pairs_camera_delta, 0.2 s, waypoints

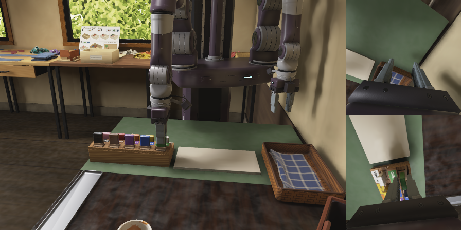R -39 81 981, 0 93 36, -14 35 -93, 22. L 424 -25 1119, 0 93 36, 99 -6 15, 50. Base. Camera 525, 0 -93 -36

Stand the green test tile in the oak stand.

R: position x=+1 y=-18 z=-6 rotation rx=-0.4 ry=+0.0 rz=+0.0 grip=+40 | L: position x=+0 y=+0 z=+0 | base forward=+0 left=+0 turn_left=+0.0
